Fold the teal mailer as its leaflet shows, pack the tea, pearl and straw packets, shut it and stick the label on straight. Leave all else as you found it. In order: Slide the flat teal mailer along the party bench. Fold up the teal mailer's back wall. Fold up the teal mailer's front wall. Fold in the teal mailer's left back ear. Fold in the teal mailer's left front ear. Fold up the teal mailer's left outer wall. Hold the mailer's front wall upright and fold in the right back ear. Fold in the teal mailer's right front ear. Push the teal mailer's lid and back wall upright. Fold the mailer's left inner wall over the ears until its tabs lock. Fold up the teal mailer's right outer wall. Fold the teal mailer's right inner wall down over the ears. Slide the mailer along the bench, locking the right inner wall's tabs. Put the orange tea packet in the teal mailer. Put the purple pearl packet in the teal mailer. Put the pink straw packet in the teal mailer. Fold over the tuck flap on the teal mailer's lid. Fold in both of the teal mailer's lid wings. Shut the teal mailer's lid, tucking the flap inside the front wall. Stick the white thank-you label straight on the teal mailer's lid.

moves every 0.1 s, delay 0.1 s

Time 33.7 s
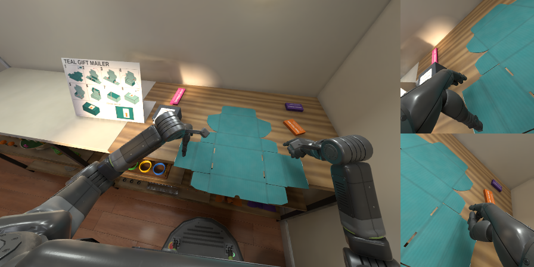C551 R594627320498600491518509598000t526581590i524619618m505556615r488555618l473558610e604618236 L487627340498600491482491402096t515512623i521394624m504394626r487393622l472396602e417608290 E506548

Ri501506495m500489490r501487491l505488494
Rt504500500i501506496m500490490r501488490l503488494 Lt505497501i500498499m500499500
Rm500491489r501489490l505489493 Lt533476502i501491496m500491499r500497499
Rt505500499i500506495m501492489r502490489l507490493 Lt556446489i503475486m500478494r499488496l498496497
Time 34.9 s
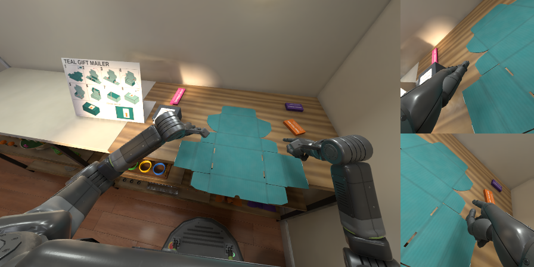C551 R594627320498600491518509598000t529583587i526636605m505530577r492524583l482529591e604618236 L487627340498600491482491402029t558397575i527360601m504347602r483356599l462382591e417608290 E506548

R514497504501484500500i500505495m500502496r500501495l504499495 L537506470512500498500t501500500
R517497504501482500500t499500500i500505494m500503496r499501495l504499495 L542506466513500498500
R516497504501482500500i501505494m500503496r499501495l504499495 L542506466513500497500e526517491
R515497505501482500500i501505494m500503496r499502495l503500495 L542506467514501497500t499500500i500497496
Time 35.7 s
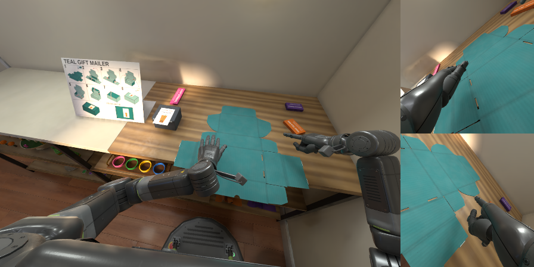C551 R605626324502600493474507596000t526584587i527646595m505537567r491528570l483528581e614610236 L516633319504597523482524404028t557396575i526360601m504347602r483355597l460379588e435621282 E506548

R514498505501482500500r500503496l502500495 L541524480511500498500e531509486
R514498506501482500500i500498502r499503497l501500495 L541524481510500498500t499500500e533508485
R513501505501483501500r499503497l501500495 L536528484509500498500t498499500e528507485
R511503506502483501500r499503497l501501496 L528534489507500498500t499500500e521506486
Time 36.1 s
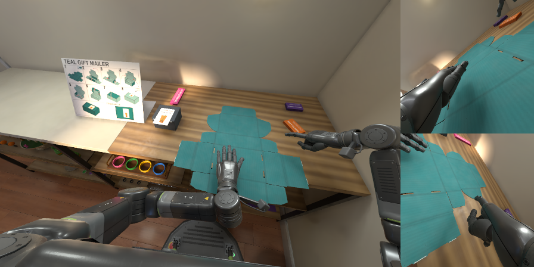C551 R611626326503600495450506587000t526584587i527644595m505540564r491531564l483527575e617606239 L533642311506592538483539409028t557397574i526360601m504347602r483355597l460379588e448625277 E506548

R509505508502482501500r499503497l501501496 L518535495507501498500e512504489
R508507509502482501500r499503497l501501496 L508529500507501498500t501500500e505503493
R507508510501482502500r500503498l501501496 L501519504509500498500t500499500
R507509510501482502500l501501496 L500510506513500497500
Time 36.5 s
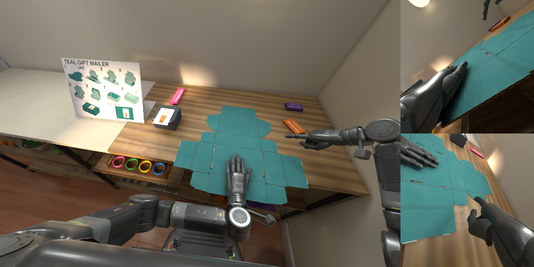C551 R615628329502600498431503572000t526584587i527643597m505540564r490536560l483528570e618603245 L542655309509587548484549414028t556396574i526359600m504347602r483355597l460379588e454626272 E506548

R507509510502483502500l500501496 L499508508515500498500t499500500i501498497
R508510510502483502500l500502496 L498507509516500498500t497499501i502498497l500498497
R507510511502483502500l500502497 L498506510517500497500i503498497
R506510511502483502500l500502497 L498505511517500497500i503498497
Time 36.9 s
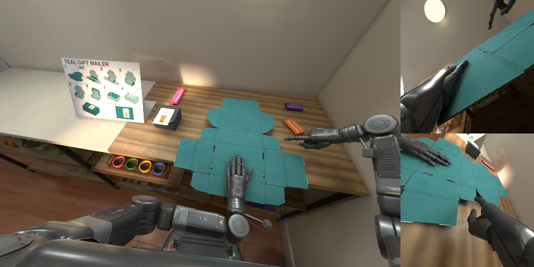C551 R619632333499600500415499552000t526584587i527643597m505540564r491537559l482530565e618600253 L543656312512575565487566426029t558397574i525357598m504347602r483355597l460378587e455627272 E506548

R504514509502486502500l500502497 L498505511517500498500i502499497l500499497e507501495
R500519506501492503500l500502496 L499504511517500498500t500501501i502499496l500499497e508503490
R491521506502497506500l500502497 L499504509513500498500l499499496e507503490
R479518508504499510500l500502497 L498503506507500499500t499501501i501501499
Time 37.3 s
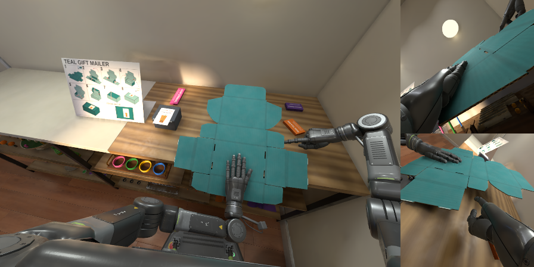C551 R620638336494600502407494536000t526584587i527643597m505540564r491538559l481532561e616597262 L544656315516556581490583445029t555396574i527356597m504346602r483355597l461377586e458627269 E506548

R470513509506500513500l500502497 Li500500499r500501501l499499497
R463512510506500515500l499502497 Lt499501501i499502503l500499500
R462509511505500512500l499502497 Lt502501501m500501502r499502502l500499500
R464505511502499507500l499503498 Lt503501501i499502503
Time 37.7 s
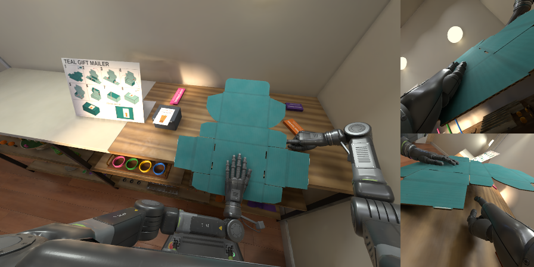C551 R609644340478597509409476534000t526584587i527643597m505540564r491538559l480535557e611603263 L544656316518550585491586450029t552395574i528357595m505346601r483354596l460376582e458628268 E506548

R465501511501499504500l500503498 Lt504502501l500502503
R466500510501499503500 Lt502501501i499500501
R472500509 L497504502496498502500t501501501i499500501l500501502
R486499508500499501500 L497504499490499503500t500500501i499501502e494504493
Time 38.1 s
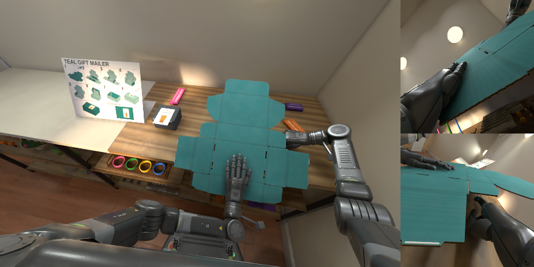C551 R594646344470595511411468532000t526584587i527643597m505540564r491538559l479538555e605607264 L544656316518550585491586450029t554396574i527357597m504346602r482355597l460377585e458628268 E506548

R497498507500499501500 L496503497485499504500t502501501i500500501
R501498506 L496503497483499505500
R501498506 L496503497483499505500t502501501i501500500m500501500
R500498506501499501500 L495503496483500504500t503502501
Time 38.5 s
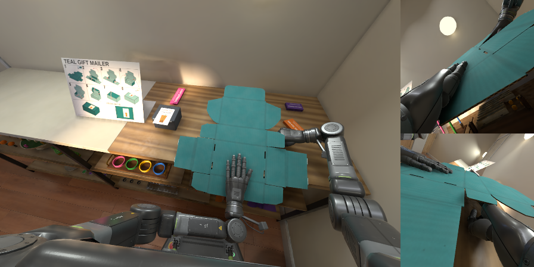C551 R591645347468594511411467531000t526584587i527643597m505540564r491538559l479538554e603607267 L544656314515564575489577437030t555396574i526356596m504346602r482355597l460377585e455629266 E506548

R500499505 L496501497482500504500t501501501m500501500r501502502
Ri500501498 L496497498480499505500m500503502r501502503
Ri500503496 L497493500478499505500t501501500m500503502r501503504e502497506
Ri500505494 L497491502477500505500t500500499i500501501m500503502e504495512
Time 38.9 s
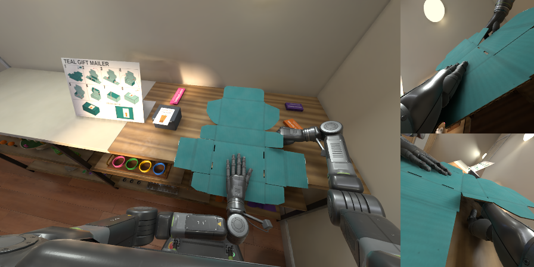C551 R591645349468594511411466530000t526584587i526642599m505540564r491538559l479538554e603606269 L543655311512579560486561422032t556397575i527355595m504345599r482354595l460377585e454630264 E506548

Ri502506493 L497492504477500505500i500502502m500503503e506495512
R499498500i505505494 L498496503477500505500t499499500i500501500m501504504e509495511
Ri509504495 L498504503480500504500i501502502m501504505e507493514
Ri513503496 L498514503485501503500i501501500m501504506r501504504e502494513
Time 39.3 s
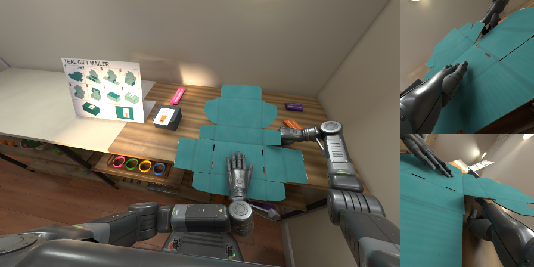C551 R592645349468594511411466531000t526584587i523644596m505540564r491538559l479538554e603606269 L543651310507592539484539409031t556397574i526355596m503345597r482354596l460377585e456628268 E506548

Ri513502495 L497523502i501503502m501505507r501504505e499498507
Ri511503494 L497527502491501503500t501500500i502502500m502505507r502505506
Ri506504494 L497524501i502503502m502505507r502506507
Ri499504494 Li502503501m503506508r502506507
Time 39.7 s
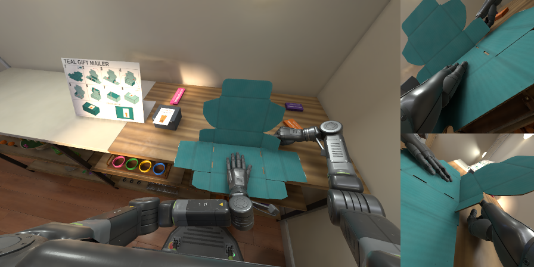C551 R592645349468594511411466531000t526584587i533643597m505540564r491538559l479538554e603606269 L543654310507594533484534407033t556396575i526353593m503343596r481352593l460376584e456627271 E506548

Ri492503495 Li502505505r502508509
Ri488502497 Lt500501501i502508508m503508511l501503504
Ri488500500 Lt499501502i502506507m503509512r502509511
Ri492496505 L497516500i502506508m503510513r502509511l501504505
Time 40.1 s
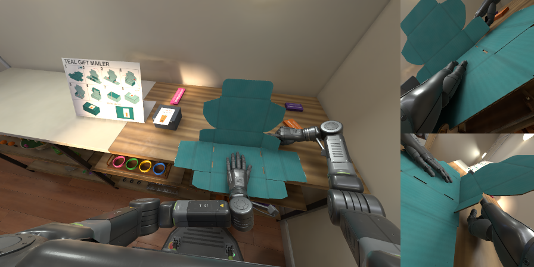C551 R592645349468594511411466530000t526584587i524645594m505540564r491538559l479538554e603606270 L543655310507594534484535408033t556396573i527353590m504341595r482351591l460375582e456627271 E506548

R499498502500498499500i501496506 Li502507508m502512514r502510512
R497489504499493497500i512495507 Li502507509m502513515r502512513l500504505
R495480506498488493500i512497505 Lt498500502i502508509r502512513l500504505
R496473499498488488500i512501499 Li502508510m502514515r502513514
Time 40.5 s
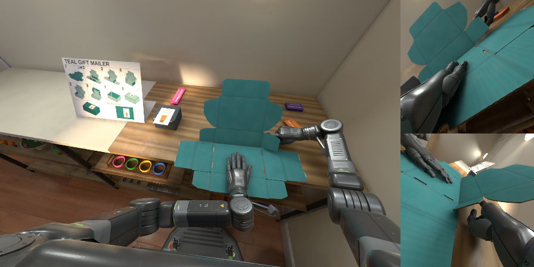C551 R592643349469595509410467528000t526584587i519640601m505540564r491538559l479538554e603604272 L543655310507593535484536408033t556396574i527354592m504342596r482351593l460376583e457627271 E506548

R498472490497491484500i513507491 Lr502513514
R499477480497495483500i513504494 Lt499501501i502508510m503514515r503514514l500503503
R498482475497498485500i509504494 Lt500501501i502509510m503516516r503514515
R497489471498501489500i502505494 Lt499500501m503517517r503515515
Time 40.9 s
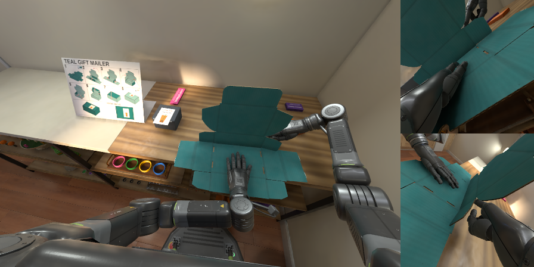C551 R592634346487599503402487517000t526584587i532639602m505540564r491538559l479538554e606601271 L543655310507593536484536408032t555396575i527354593m504343598r482353594l460377585e457627270 E506548

R496496470498503492500i496505494 Li502508509m503518517r503515515l501504504
R496504471498503496500i496505494 Lm503518517r503516515
R496509474499503499500i499505494 Lt499500500m503519518
R496513477499503500500t501499499i507505494 Lt501500500i502509510r503516515
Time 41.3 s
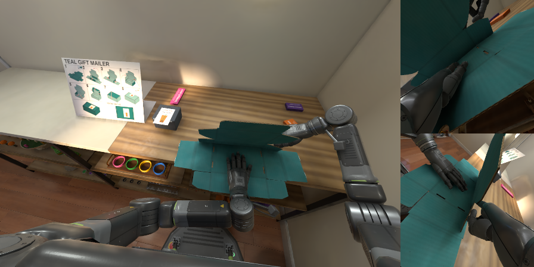C551 R591631334500600501403500523000t526584587i521641600m505540564r491538559l479538554e611605260 L543654311507593536484537408032t556396575i527355594m504344599r482354596l460378586e457627271 E506548

R497513483499502500500t503497500i513504494 Lt499500500m503519518
R499503499500499500500t502494503i512503494 Li502509509m502519517
R502493516500495500500t501498499i513503494 Lt500500499m502520518r502516515l500502502
R502490527500493501500t500501498i513503494 Li501509510
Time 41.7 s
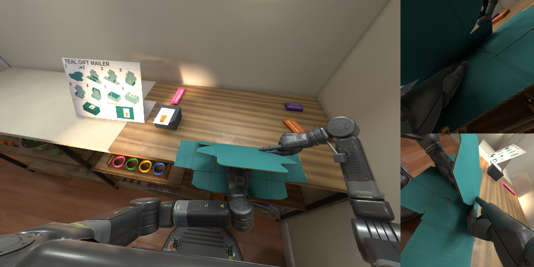C551 R590634328500600500404500527000t528581587i527646594m505540564r491538559l479538554e612608253 L543654311507593536484537408030t555396575i528356596m505345600r483355597l460379586e457627271 E506548

R503493531501493503500t498504498i505504493 Ll500501502
R503498531502495506500t498503500i496504494 Lm502520518l500501501
R503503528502497508500t498502501i488502498
R502509525502501510500t499501501i487497504 Li500510510m502521518l500501501
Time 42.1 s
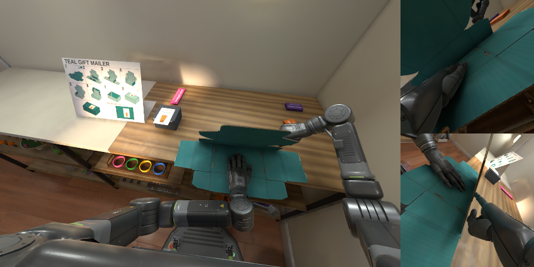C551 R591632339495600501402495519000t526583586i535650587m505540564r491538559l479538554e609603265 L543654311507593537484537409030t556397574i527356596m505346601r482355597l460378587e457627271 E506548

R501513522502503511500i487491512
R500516519502504511500i490489513 Li500510509m502521519
R500517516503505510500i498490511 Li500509508l501500500
R499517512503507509500i506495506
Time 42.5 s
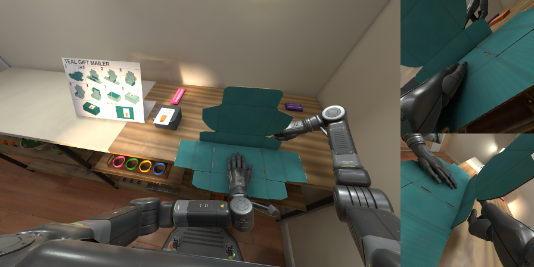C551 R591636348480598504404480521000t525584587i518643596m505540564r491538559l479538554e605602272 L543654311507593537484537409030t556397574i527357597m504346601r482355597l460379587e457627271 E506548

R502516509502507507500i509501499 Ll500499499
R513511503501506503500i507505496 Li500509509
R526506497500505500500i504505495 Li500510510m502522519
R536501493500504498500i503504495
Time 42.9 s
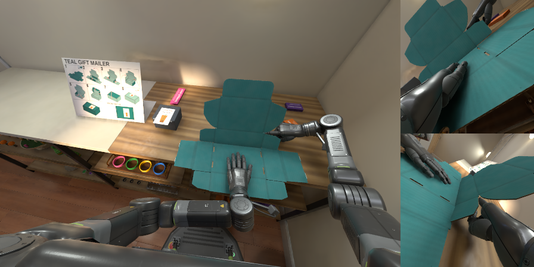C551 R593642351471595509409470528000t525584587i525641599m505540564r491538559l479538554e604603273 L543654311507593537484537409030t556397574i527357596m504346601r482355597l460378586e457627271 E506548

R539498492499503495500i501501498
R539492491496503490500i499500500
R538487490494502485500i499499501 Lr503516514
R534481485494502484500 Lm502523519
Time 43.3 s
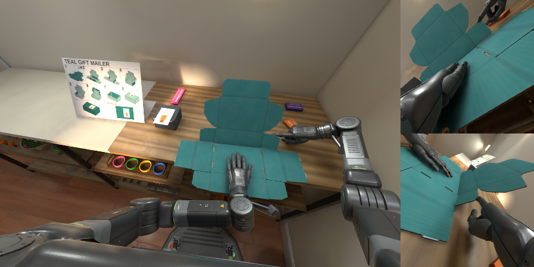C551 R608641347478597508409476534000t525584587i527644596m505540564r491538559l479538554e609599271 L543654311507593537484537409030t556397574i527357597m504346601r482355597l460377586e457627271 E506548

R527478479494500485500 Li500510510
R517473470496495489500
R509469466498490494500e520493474
R502478476498492498500e515493481
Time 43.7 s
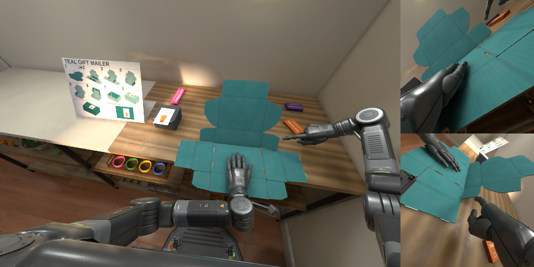C551 R620632338498600502406498534000t525584587i527643597m505540564r491538559l479538554e617595264 L543654311507593537484538409029t556397574i527357597m504347602r482356598l460377586e457627271 E506548

R500491490 Li500509509r503515514
R498500501499499500500
Li500509509r504514514
hold
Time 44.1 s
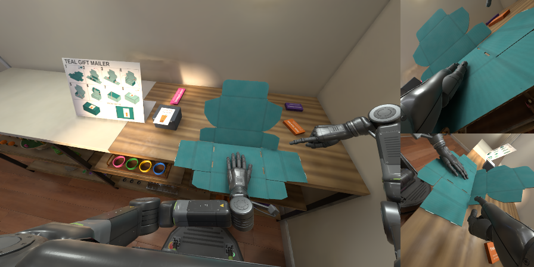C551 R621627331500600500404500527000t525584587i527643596m505540564r491538559l479538554e621594259 L543654311507593537484537409030t556397574i527357597m504346602r482356598l460377586e457627271 E506548

R491498499500499501500t492465530i496462526m500505536r499502534l501498526 L496516500487500503500r504514513e501498504
R476493495500498501500t489429538i495446529m499538560r495542562l497518550e505501488 L498506504487498503500r504516514e505493513
R463490491500496502500t491434530i495458520m499548552r496550556l493548551e505502485 L499494506489498502500i500508509m502522519r503516514e507488522
R458487490500495502500t495451510i498479506m499540524r498543525l493553527 L498484505493498502500i499506507m501521517e507486525
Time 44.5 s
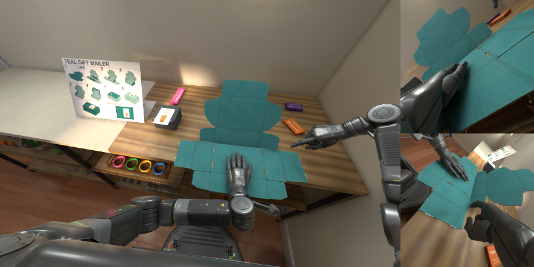C551 R616625330500600501403499525007t520555614i523612620m505544600r490540596l479535582e621594257 L543653311506593536486537408027t556397574i528359600m505349604r483358601l460377586e457626273 E506548

R456487490500495502500t499475500m500521504r501517503l499532504 L494472500497498501500i499505505m501519514e504488520
R457486489500495502500t500487500m500510502r501511500l500513497e502502492 L488459491500499500500i499497497m499513509e500492512
R466489490500496502500e505496493 L483450486502500499500i500494494m499497498r498491493e498494509
R482494494l499508498 L481448484504500500500i500493493m498484488r497488489e500495509
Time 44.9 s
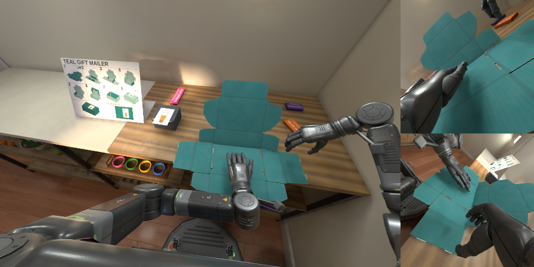C551 R599621325497600501402497518070t515505624i521591626m504588625r488585621l474585610e621596252 L541642310505593536488537408013t556397574i527366607m506370621r486371612l460377586e458622280 E506548

L485459487503500500500i500496495m498482486r497489490e503495507
L492479493t499499500i500497496m499487489r499493493
R500500500 L497494499500500500500m500491491r499495495
Li500498498r500497497
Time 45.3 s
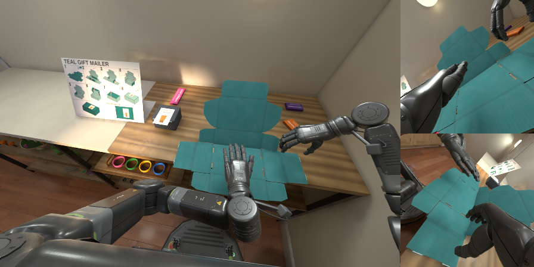C551 R595619324496600501401496517072t515503625i521591626m504591625r488591621l473591608e622595251 L536626306506591540488541409026t556396574i527358599m504352608r483358601l460377586e458620283 E506548

L499500500
Lt500500501
Lt511508505i499505506m500502502r500501500
Lt523533521i497514514m500513511r501504505l501501501
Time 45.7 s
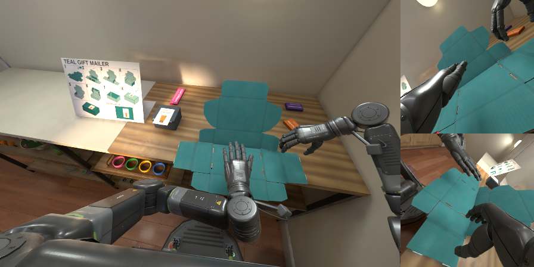C551 R595619324496600501401496517072t515503625i521591626m504591625r488591621l473591608e622595251 L536626306506591540488540409029t555396574i527356597m505347602r482355598l460377586e458620283 E506548

Lt514562538i495529522m499530519r502513512l503504505
Lt480585545i496530520m499534518r504524518l507510511
Lt442586530i498519512m500526511r504526516l509513512
Li499511506m500517505r503518510l508513511
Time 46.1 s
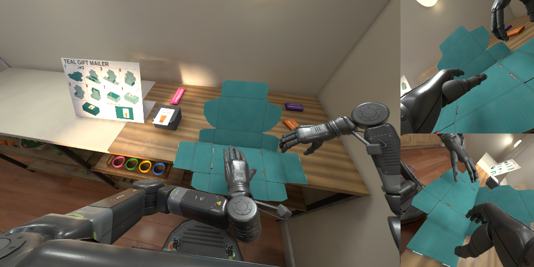C551 R595619324496600501401496517072t515503625i521591626m504591625r488591621l473591608e622595251 L536626306505591540488540409060t571454612i522383619m504375621r485369610l464382591e458620283 E506548

Lt471528499m500511502r501514506
Lt489510497r500509503l502504503
Lt494504499l501501501
Lr500502500
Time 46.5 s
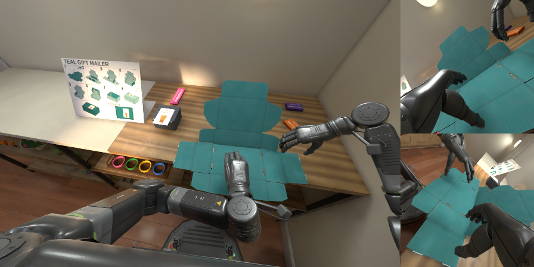C551 R595619324496600501401496517072t515503625i521591626m504591625r488591621l473591608e622595251 L536626306506591540488540409096t520510624i521394624m504393625r487391621l471395602e458620283 E506548

hold
R494500500 L499499499501501500500t499497501i500508502m500503500r500504500l500502501
R476503500 L496499496501505500500t500491502i500514502m500509500r500509500l500506504e492505494
R458507501500500499500 L493500493502509499500t500487501i500513501m500511500r500512500l500508504e484509490
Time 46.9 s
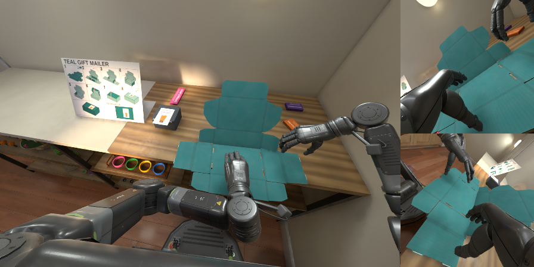C551 R594619324496600501401496517072t515503625i521591626m504591625r488591621l473591608e622595251 L536626306506591540488541410096t515512623i521396624m504394625r487394622l472396602e458620283 E506548

R447509501 L491501491502511499500t500488501i500504500m500511500r500511500l501507504e479507493
R445508501500500498500 L492500491503511499500t500497500i500502500m500505500r500505500e478501500
R446509500 L492500491503511499500t500500499i500499500m500499500r500503500l500502501e478498504
R449511500500501499500 L492500491503511499500t500491500i500506500m500501500l500502501
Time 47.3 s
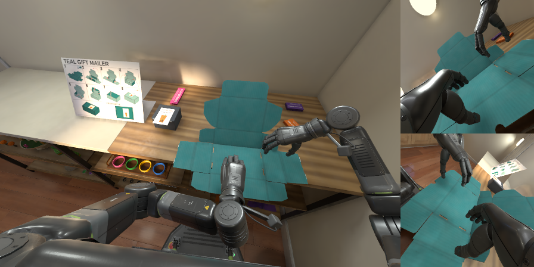C551 R576623324498600500401498517072t515503625i521591626m504591625r488591621l473591608e617601254 L533626303512590542476544413076t515499625i521407626m504407625r487407622l472405607e450622281 E506548

R457518500 L492501491502511499500t500499500i500501500m500503500
R468524501 L493501490502510499500t500492501i500504500
R482531500 L493504489503509499500t500503500i500499500
R494531500500500500500 L494507487504507498500
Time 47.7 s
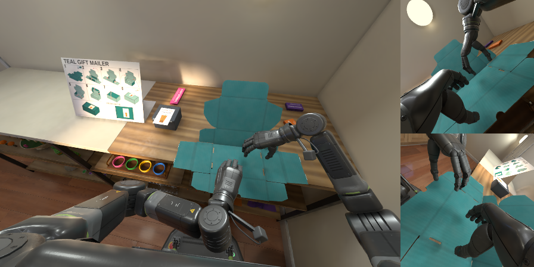C551 R559630325499600500402499518072t515503625i521591626m504591625r488591621l473591608e610607257 L531627299519588543464547419070t515495625i521410626m504409626r487408622l472407608e441621282 E506548

R499525499 L495513485504504498500
R499515500 L496519486504501498500e490503491
R500512499 L497524492
L500523501
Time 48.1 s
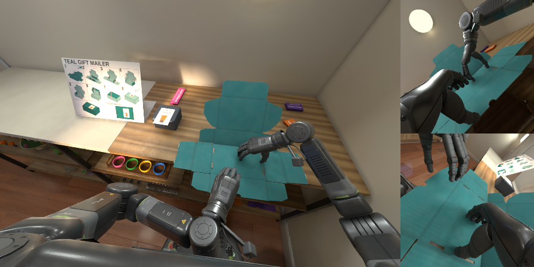C551 R557638325499600501402499518074t515501624i521591626m504590625r488591621l473591608e609609256 L530632294524585546460552425072t515497625i521410626m504409626r487408622l472407608e435622280 E506548

Rt499503500 L502514514
Rm500502501 L503502521
Ri500500499 L502487519498500500500e503494513
Rt499504501 L501476512497498501500e510495512
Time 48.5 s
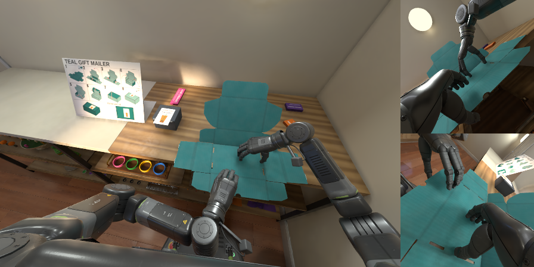C551 R557638326499600501402499518074t515501624i521591626m504590625r488591621l473591608e609609256 L530638297525585547460553425072t515497625i521410626m504409626r487408622l472407608e433622280 E506548

Rm499503501 L500469513496493502500t499496500e520498509
Rt499505500 L500469518495489503500t498493500e528499506
Rt499505500 L501472523493487503500t498491501e531498507
L502475528492486503500t498490501e531496508
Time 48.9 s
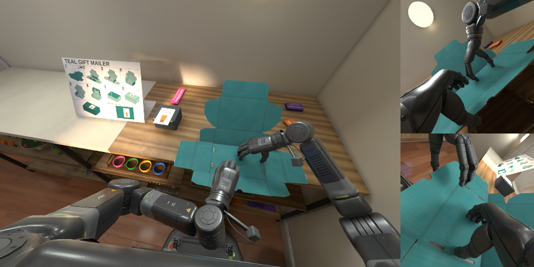C551 R557638326500600501402499518074t515501624i521591625m504590625r488591621l473591608e609609256 L530628302519588544465548419078t516503624i521410626m504409626r487408622l472407608e440621284 E506548

Ri500500501 L501482533491486503500e528494508
Rt499505501 L501488536490486503500t499490501e525493508
Rm500503502 L502495537489489502500t500490501e520493508
L502500537489491502500e515492510
